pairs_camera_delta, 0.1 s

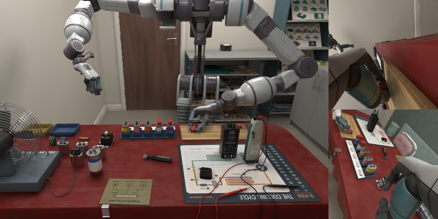R -374 -79 1224, 0 92 38, 70 27 -66, 10, tips 24 37 133, 26 80 136, 8 54 93. L 159 99 1228, -45 75 -48, 88 27 -40, 5, tips 21 -40 153, 24 -75 155, 9 -56 78. Base. Camera 600, -1 -92 -39

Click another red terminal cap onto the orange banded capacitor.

R: position x=+0 y=+0 z=+0 thumb thumb_x=+0 thumb_y=+0 thumb_z=+0 index index_x=+0 index_y=+0 index_z=+0 middle middle_x=+0 middle_y=+0 middle_z=-1 | L: position x=+0 y=-1 z=-1 grip=+1 thumb thumb_x=+0 thumb_y=+0 thumb_z=+0 index index_x=+0 index_y=+0 index_z=+0 middle middle_x=+0 middle_y=+0 middle_z=+0 | base forward=+0 left=+0 turn_left=+0.0
